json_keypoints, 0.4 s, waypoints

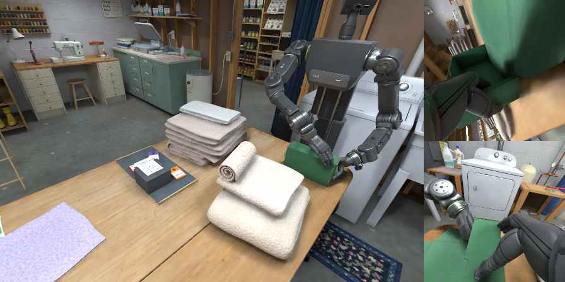R 440 158 144, -47 10 -88, 29 96 -5, 81, tips 13 -11 103, 12 93 102, 0 92 104, -11 90 102, -23 87 86. L 427 223 51, 87 11 -48, -11 99 2, 5, tips 13 -30 104, 17 -48 104, 3 -48 104, -10 -51 102, -24 -51 92. Base. Camera 1342 330 654, -63 -59 -51, -70 71 3
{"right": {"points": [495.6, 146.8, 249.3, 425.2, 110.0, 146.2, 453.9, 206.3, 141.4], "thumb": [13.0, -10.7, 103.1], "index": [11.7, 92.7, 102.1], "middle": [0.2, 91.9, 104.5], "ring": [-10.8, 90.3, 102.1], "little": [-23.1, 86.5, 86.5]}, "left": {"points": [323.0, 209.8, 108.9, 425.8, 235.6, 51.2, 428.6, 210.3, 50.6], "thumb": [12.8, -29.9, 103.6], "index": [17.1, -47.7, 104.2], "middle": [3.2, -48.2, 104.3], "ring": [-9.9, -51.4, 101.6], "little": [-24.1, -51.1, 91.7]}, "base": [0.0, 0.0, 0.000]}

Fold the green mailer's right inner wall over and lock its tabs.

{"right": {"points": [495.2, 150.4, 238.8, 424.9, 112.8, 137.5, 449.1, 203.7, 130.9], "thumb": [12.4, -9.7, 103.2], "index": [17.0, 75.5, 107.2], "middle": [6.8, 85.5, 105.5], "little": [-23.3, 87.5, 86.2]}, "left": {"points": [322.3, 209.7, 106.9, 424.6, 232.8, 47.7, 426.8, 212.9, 47.2], "thumb": [13.8, -39.7, 100.3], "index": [17.9, -43.8, 103.7], "middle": [3.3, -46.8, 103.8], "ring": [-9.9, -51.3, 100.6], "little": [-23.0, -51.2, 91.7]}, "base": [-0.1, 0.0, 0.000]}
